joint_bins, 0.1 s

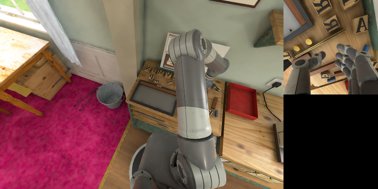R joints -32 57 -51 103 40 61 -31, 596 -50 90, -3 1 -100, 85 -53 -3, 31, tips 0 -28 176, 30 26 178, 0 26 178, -30 26 178. Torso joints 886. Base. Camera 2 180 878, 46 17 -87, 35 -94 0

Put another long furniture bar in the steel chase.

128 134 120 128 137 133 151 51 128 128 128 128 128 128 128 128 128 128 128 128 128 128 128 128
